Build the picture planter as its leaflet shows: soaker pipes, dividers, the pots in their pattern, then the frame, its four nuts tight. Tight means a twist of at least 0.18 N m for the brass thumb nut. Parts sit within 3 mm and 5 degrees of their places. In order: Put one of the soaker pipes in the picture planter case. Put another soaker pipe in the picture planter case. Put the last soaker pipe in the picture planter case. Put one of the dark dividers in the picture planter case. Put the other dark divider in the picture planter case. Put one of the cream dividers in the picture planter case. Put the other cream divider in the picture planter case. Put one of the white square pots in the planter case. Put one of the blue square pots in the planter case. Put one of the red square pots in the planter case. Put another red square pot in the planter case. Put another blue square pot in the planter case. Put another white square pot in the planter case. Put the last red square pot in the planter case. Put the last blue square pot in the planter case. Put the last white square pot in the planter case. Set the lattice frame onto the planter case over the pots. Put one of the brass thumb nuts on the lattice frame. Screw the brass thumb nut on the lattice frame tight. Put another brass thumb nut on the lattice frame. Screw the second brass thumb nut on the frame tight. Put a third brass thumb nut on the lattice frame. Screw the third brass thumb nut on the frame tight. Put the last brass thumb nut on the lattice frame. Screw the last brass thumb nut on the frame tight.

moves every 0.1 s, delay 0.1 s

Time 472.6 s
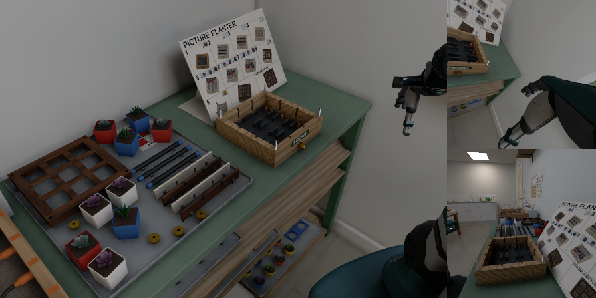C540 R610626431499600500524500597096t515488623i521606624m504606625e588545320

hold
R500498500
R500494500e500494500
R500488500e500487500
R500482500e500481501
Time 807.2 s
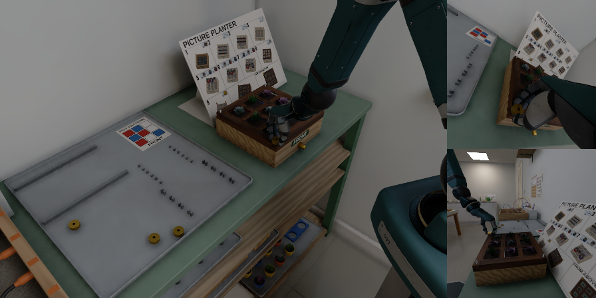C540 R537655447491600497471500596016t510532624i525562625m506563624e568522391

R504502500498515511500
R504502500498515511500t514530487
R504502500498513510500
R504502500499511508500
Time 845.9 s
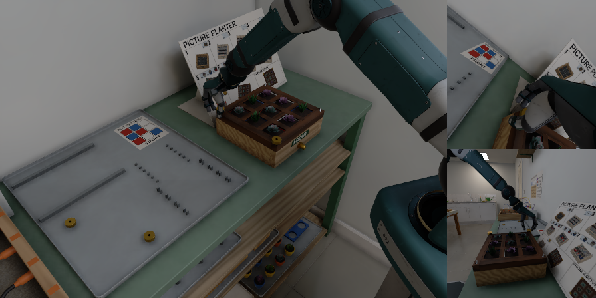C540 R495654481501600501444499583030t517526624i524569625m507573626e550545402

R529501516499506500500
R533501516499506500500m499492498
R515499518m500493498
R490500521500500500500i498491499m500498500
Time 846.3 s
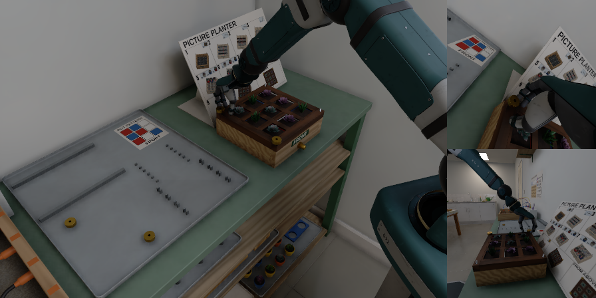C540 R503654487501600501449500586031t515525624i524572626m506569625e554546405

R477501510500497499500m500501500
R481501495500497500500i500499500
R490498490m500501500
R495498495500499500500t505502500i500501500
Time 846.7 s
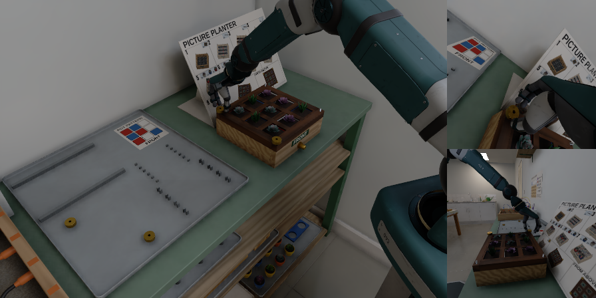C540 R497655489501600501447500585032t510522624i524568625m506569625e551550405

Rt506503500
R499500501500500500500t505504500
R498500500t506506500
R489500499501499500500t505507500
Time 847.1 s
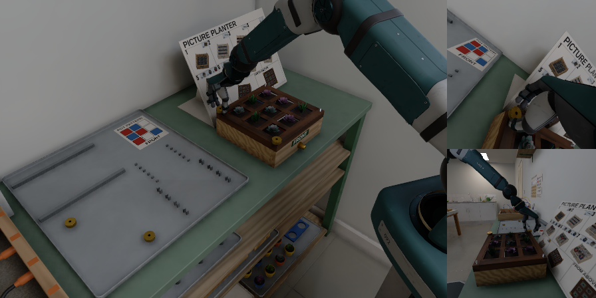C540 R496655488502600500446501584034t514520625i524569625m506569625e551550405

R482500498500498500500t505508499
R492499495t505510499
R508500491501500500500t502509498
R512499492502498499500t498500500
